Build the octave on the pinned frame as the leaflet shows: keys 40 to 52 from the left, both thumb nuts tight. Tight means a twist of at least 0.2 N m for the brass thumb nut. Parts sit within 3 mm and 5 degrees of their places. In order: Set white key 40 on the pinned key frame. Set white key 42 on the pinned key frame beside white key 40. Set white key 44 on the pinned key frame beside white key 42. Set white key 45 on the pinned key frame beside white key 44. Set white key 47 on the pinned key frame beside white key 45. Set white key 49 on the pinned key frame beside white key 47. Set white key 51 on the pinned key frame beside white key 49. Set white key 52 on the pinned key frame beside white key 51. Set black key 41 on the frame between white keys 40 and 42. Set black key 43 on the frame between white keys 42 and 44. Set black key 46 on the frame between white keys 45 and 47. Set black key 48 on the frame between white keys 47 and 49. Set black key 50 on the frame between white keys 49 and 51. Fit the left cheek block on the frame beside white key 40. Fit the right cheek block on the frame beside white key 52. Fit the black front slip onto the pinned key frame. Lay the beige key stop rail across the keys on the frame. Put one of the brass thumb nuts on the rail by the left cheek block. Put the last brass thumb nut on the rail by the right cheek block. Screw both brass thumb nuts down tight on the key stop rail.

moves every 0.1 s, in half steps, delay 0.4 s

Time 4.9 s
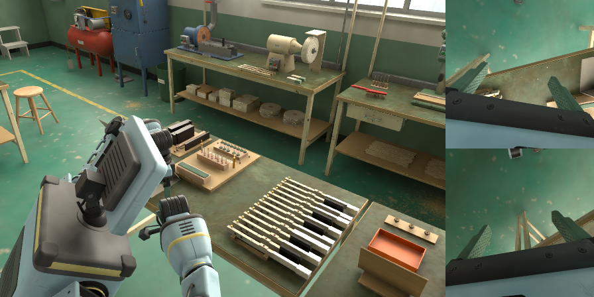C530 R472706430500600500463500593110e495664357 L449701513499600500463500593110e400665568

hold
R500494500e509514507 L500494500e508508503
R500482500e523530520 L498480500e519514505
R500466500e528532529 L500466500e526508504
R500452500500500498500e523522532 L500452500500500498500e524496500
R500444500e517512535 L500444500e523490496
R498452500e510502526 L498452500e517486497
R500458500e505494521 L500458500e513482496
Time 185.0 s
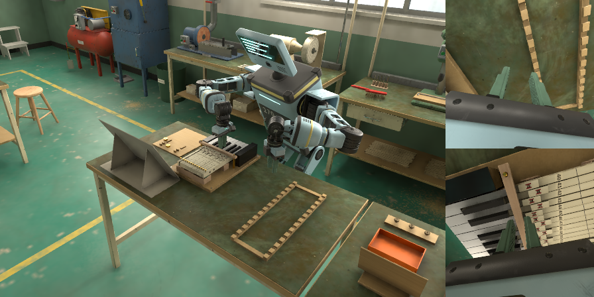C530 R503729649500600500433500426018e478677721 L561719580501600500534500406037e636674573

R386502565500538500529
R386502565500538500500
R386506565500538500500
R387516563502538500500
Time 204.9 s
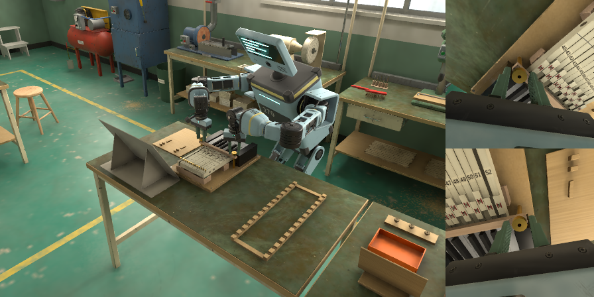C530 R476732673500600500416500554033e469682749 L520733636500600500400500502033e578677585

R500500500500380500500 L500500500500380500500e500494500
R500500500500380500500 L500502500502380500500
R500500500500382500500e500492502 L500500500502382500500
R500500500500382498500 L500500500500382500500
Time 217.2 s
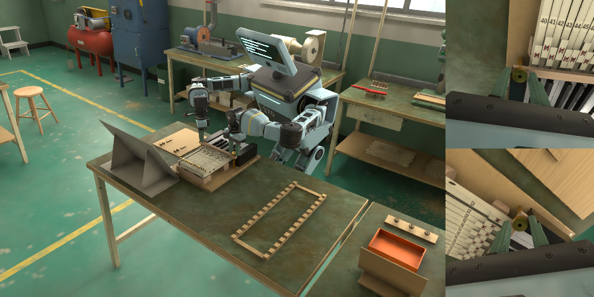C530 R475733672500600501470500596033e469683749 L520733636501600500423501564033e577677585

R500500500500380500500e500492502 L500500500500380500500
R500500500500380500500 L500500500500380500500
R500500500500380500500 L500500500500382500500e500494500
R500500500500382500500 L500500500500382500500
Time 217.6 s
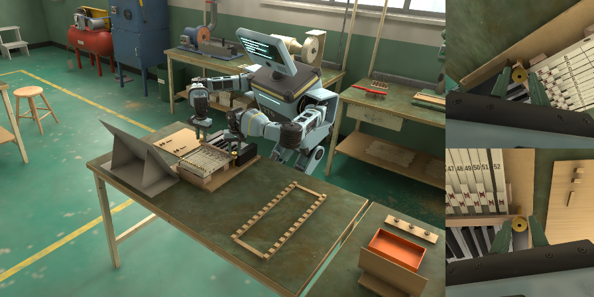C530 R475733672500600500407500537033e469683749 L520733636501600500402501480033e577677585

R500500500500380500500 L500500500500380500500
R500500500500380500500 L500500500500380500500e500498500
R500500500500380500500 L500500500500380500500
R500498500500380500500 L500500500500380500500
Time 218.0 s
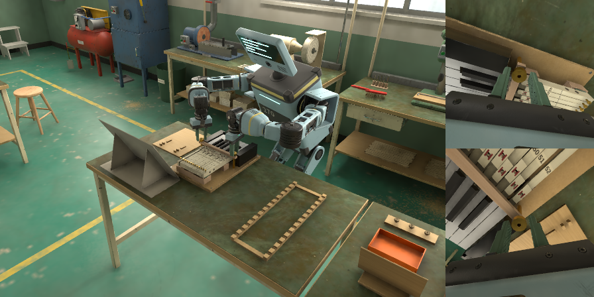C530 R476733672500600500412500452033e469682749 L520733636501600500453500412033e578676585

R500500500500380500500e500492500 L500502500500380500500e500498500
R500500500500380500500 L500500500500380500500
R500500500500382500500 L500498500500380500500
R500500500500382500500 L500500500500380500500e500498500
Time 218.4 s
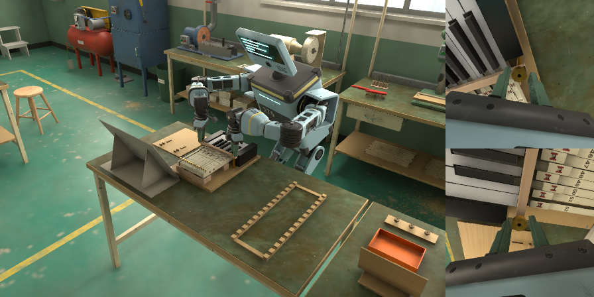C530 R476733672500600500482500402033e469681749 L520733636501600500539499408033e577676585

R500500500500380500500 L500500500500380502500
R500500500500388500467 L500500500500390502467
R500500500500430500500 L500502500500430500500
R500500500500474500500 Le498494502
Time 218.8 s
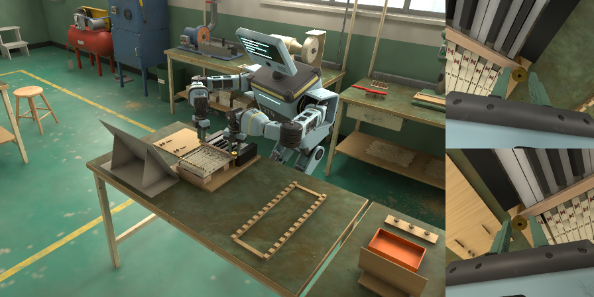C530 R476733672500600500565500424033e469681749 L520733636501600500596499472033e577676585

L500500500500496500500
hold
hold
R498500500500550500500 L500500500500550500500
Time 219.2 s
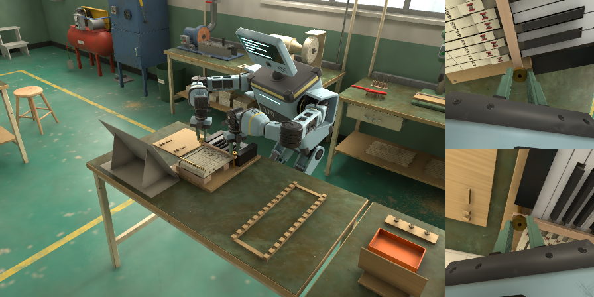C530 R476733672500600500599500487025e469681749 L520733636501600500590500544025e578676585

R498500500500598500500e500496502 L500500500500598500500
R498500500500618500500 L500500500500618500500
R498500500500620500500 L500500500500620500500e498498502
R498500500500622500500 L500500500500620500500
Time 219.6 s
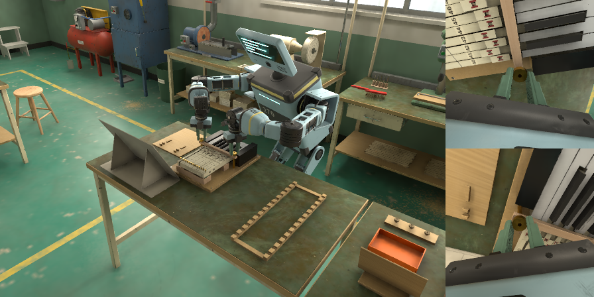C530 R476733672500600500599500489024e469681749 L520733636501600500589500546024e578675585

R498500500500622500500 L500500500500620500500
R498500500500620500500 L500500500500620500500e500500500
R498498500500620500500 L500500500498620500500
R498498500500622500500e500496500 L500500500498620500500
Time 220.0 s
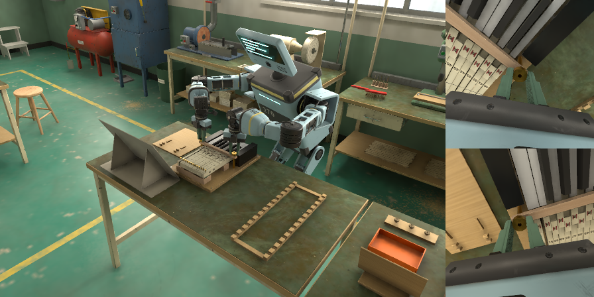C530 R476733672500600500563500422024e469681749 L520733636500600500595500469024e578676585

R498498500500622500500 L500500500500620500500
R498498500500620500500 L502500498500620500500
R498498500502620500500 L502500498498620500500e500496500
R498498500502622500500 L500500498498618500500
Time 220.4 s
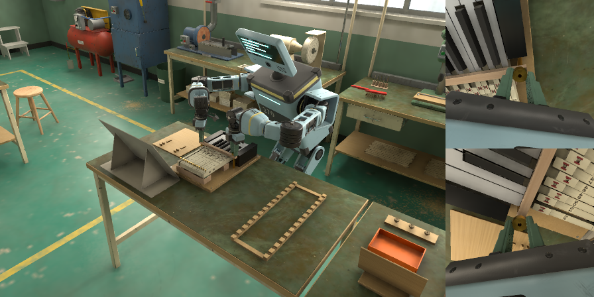C530 R476733673500600500480500402024e469682749 L520733636500600500536500407024e577676585

R498498500502622500500 L500500498498618500500
R498498500500622500500 L500500498498620500500e500498500
R498498500500620500500 L500500498498620500500
R498498500500620500500e500496498 L500500498498620500500
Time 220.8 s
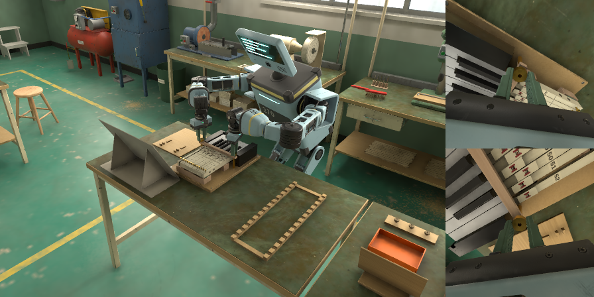C530 R476733673501600500411501454024e469682749 L520733636500600500450500413024e578676585

R498498500500622500500 L500500498498620500500
R498498500502622500500 L500500498498620500500
R498498500502620500500 L500500498500620500500e500496500
R498498500500620500500 L498500498500620500500
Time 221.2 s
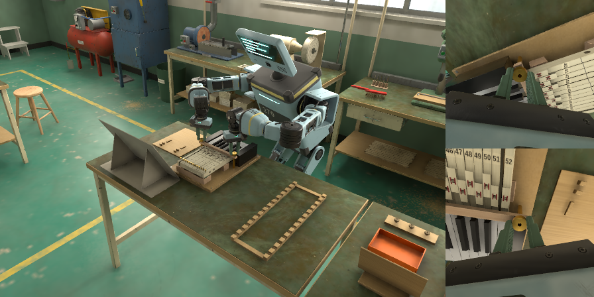C530 R476733673501600500408501539024e469683749 L520733636501600500401501483024e577677585

R498498500500622502500 L498500498500620500500
R498498500502622502500 L498500498500620502500e500498500
R498498500502620500500e500496498 L498500498500620502500
R498498500500620500500 L498498498500620500500
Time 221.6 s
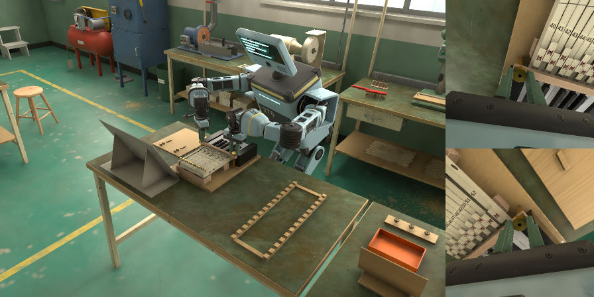C530 R476733673501600500472500596024e469683749 L520733636501600500425501566024e577677585

R498498500500612500500 L498498498500610500500
R498498500500570500500 L498498500500570500500
R498498500500526500500 L498498500500526500500
hold
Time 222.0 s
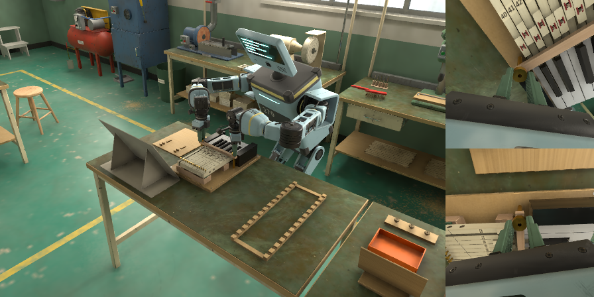C530 R476733672500600500558500582024e469684749 L520733636501600500504500600024e577676585

hold
R498498500500450500510 L498498500500454500510
R498498500500400500509 L498498500500408502509e500496500
R500498500500380500500 L498500500500388502500
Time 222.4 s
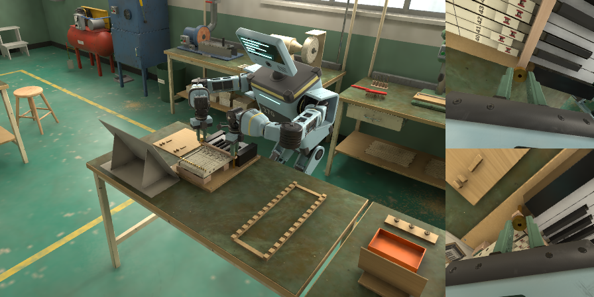C530 R476733672500600500591500541024e469684749 L520733636501600500554500584024e577677585

R500500500500382500500 L502502500500386500500
R500500500500382500500 L502500500500386500500e500496500
R500502500500382500500 L500500500500388500500
R502500500500380500500e498490500 L500500500500388500500
